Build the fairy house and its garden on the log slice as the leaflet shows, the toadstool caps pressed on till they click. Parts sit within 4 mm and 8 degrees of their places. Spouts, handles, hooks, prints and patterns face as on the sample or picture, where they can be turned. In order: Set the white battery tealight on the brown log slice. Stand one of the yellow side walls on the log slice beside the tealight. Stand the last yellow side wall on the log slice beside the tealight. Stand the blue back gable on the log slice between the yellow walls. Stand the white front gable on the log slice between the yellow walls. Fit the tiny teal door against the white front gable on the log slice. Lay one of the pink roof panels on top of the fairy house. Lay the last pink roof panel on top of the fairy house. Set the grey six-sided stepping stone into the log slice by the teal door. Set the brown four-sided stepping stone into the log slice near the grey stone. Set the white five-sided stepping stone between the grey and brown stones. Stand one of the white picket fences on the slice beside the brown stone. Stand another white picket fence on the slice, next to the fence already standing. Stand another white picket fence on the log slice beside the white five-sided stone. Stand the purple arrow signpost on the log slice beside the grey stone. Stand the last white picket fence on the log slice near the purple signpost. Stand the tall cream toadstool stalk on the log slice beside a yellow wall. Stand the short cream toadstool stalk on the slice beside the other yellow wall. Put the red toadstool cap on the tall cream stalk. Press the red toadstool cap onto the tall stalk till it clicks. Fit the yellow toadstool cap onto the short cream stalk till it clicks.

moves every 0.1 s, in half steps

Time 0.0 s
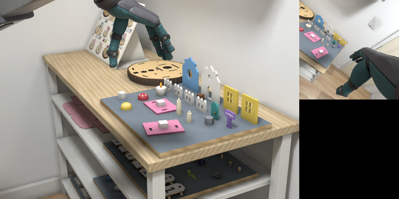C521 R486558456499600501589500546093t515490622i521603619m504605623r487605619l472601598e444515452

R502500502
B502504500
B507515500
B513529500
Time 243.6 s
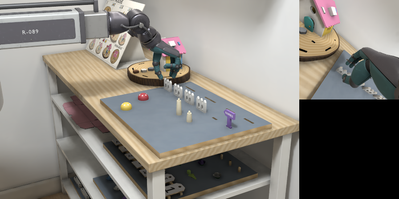C521 R506611588499600499590501544030t515525622i523570623m506570623r491531579l482532571e458559565

R505522493
R502512500
hold
hold
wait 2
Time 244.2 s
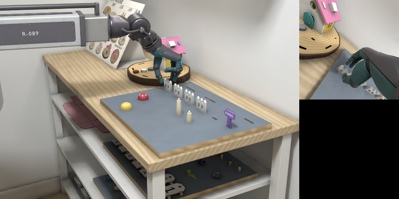C521 R506613587500600499590501544030t515525622i523570623m506570623r491531579l482532571e459561565

hold
hold
R500510500t500503500i500499500m500496500
R500520500t500504500i500498500m500495500
R502522500t500504500i500498500m500495499
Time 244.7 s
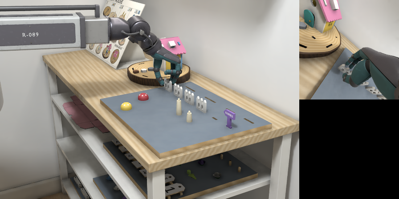C521 R506616587500600499590501544024t515528622i523568623m506566623r491531579l482532571e459563565

R502520500t500504500i500497500m501495499
R502514500t500504500m501495500
R502508500i500497500
Rt500504500i500497500m500496500
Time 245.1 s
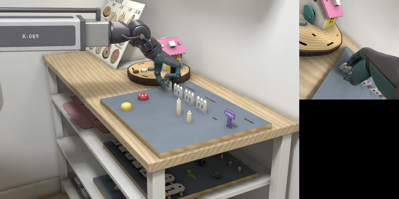C521 R506619587499600499590501544016t515532622i523565623m507560623r491531579l482532571e459565565

Ri500497500m500495500
Rt500504500i500497500m500495500
Rt500504500i500497500m500495500
Ri500497499m500495500
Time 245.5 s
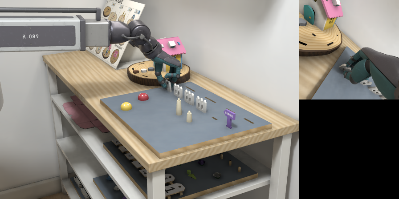C521 R506618587500600499590501544007t515536622i523561623m507555623r491531579l482532571e459565565

Rt500504500i500497499
Rt500499500m499500500
Ri500500501
hold
